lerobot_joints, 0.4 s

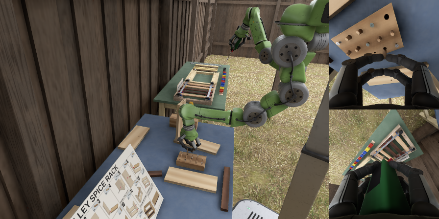R joints 25 21 69 53 117 153 20, 591 -432 518, 44 -19 -88, 33 94 -4, 18, tips 19 -16 145, 18 18 145, -18 18 145, -18 -18 145. L joints 22 -19 51 56 154 113 -59, 423 282 62, 0 -21 -98, 100 -1 0, 3, tips 18 10 131, 18 -9 131, -18 -6 130, -18 6 130. Torso joints 834. Base. Camera -143 1146 790, 60 -67 -43, -74 -67 3
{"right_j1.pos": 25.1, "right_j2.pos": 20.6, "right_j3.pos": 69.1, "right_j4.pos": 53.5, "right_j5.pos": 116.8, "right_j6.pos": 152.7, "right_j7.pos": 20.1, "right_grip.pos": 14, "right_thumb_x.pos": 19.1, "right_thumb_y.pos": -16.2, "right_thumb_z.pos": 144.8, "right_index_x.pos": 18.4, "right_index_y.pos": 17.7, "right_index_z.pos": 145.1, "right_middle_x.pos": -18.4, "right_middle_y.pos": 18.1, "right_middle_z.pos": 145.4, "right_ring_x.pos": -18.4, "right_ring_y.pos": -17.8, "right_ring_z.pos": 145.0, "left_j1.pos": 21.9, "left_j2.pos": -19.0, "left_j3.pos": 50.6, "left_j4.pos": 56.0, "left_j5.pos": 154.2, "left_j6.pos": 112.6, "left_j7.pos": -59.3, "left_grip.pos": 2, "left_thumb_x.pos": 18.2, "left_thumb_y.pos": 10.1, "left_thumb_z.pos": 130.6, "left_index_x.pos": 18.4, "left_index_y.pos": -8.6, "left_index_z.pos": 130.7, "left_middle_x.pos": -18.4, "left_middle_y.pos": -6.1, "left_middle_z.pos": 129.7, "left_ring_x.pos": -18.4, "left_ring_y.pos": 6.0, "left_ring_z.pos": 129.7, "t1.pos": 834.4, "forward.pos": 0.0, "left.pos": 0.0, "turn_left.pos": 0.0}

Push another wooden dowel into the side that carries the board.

{"right_j1.pos": 25.1, "right_j2.pos": 20.7, "right_j3.pos": 69.2, "right_j4.pos": 53.3, "right_j5.pos": 116.7, "right_j6.pos": 152.8, "right_j7.pos": 20.0, "right_grip.pos": 2, "right_thumb_x.pos": 17.4, "right_thumb_y.pos": 12.0, "right_thumb_z.pos": 128.8, "right_index_x.pos": 19.4, "right_index_y.pos": -24.3, "right_index_z.pos": 118.1, "right_middle_x.pos": -17.4, "right_middle_y.pos": -24.0, "right_middle_z.pos": 118.4, "right_ring_x.pos": -17.4, "right_ring_y.pos": 23.2, "right_ring_z.pos": 120.0, "left_j1.pos": 17.0, "left_j2.pos": -17.7, "left_j3.pos": 55.4, "left_j4.pos": 52.2, "left_j5.pos": 146.9, "left_j6.pos": 121.3, "left_j7.pos": -70.5, "left_grip.pos": 0, "left_thumb_x.pos": 18.2, "left_thumb_y.pos": 6.7, "left_thumb_z.pos": 128.6, "left_index_x.pos": 18.4, "left_index_y.pos": -2.9, "left_index_z.pos": 127.8, "left_middle_x.pos": -18.4, "left_middle_y.pos": -1.6, "left_middle_z.pos": 127.5, "left_ring_x.pos": -18.4, "left_ring_y.pos": 1.6, "left_ring_z.pos": 127.5, "t1.pos": 834.5, "forward.pos": 0.1, "left.pos": 0.1, "turn_left.pos": 0.0}
